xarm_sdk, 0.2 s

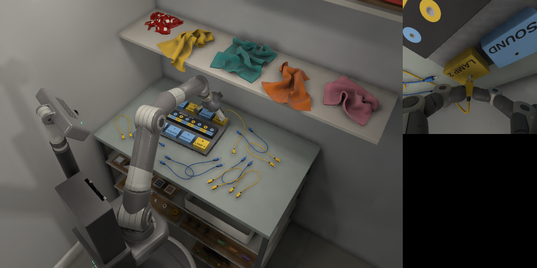R 767 196 68, 47 -19 -86, 43 90 4, 6, tips 0 -17 157, 30 126 156, 0 12 159, -30 121 161. Base. Camera -233 -691 1381, 46 48 -74, 73 -69 0
arm.set_servo_cartesian([767.3, 195.9, 67.8, 177.1, 30.3, 152.8])
arm.set_gripper_position(35)
arm.move_thumb(0.0, -17.2, 156.5)
arm.move_index(30.3, 126.3, 155.5)
arm.move_middle(0.0, 12.3, 159.0)
arm.move_ring(-30.3, 120.5, 160.8)
base.move(0.0, 0.0, 0.0)

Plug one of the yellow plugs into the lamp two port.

arm.set_servo_cartesian([778.3, 193.2, 71.1, 179.4, 44.4, 155.2])
arm.set_gripper_position(0)
arm.move_thumb(0.0, -8.2, 152.0)
arm.move_index(30.3, 126.2, 155.9)
arm.move_middle(0.0, -3.6, 150.4)
arm.move_ring(-30.3, 121.8, 159.4)
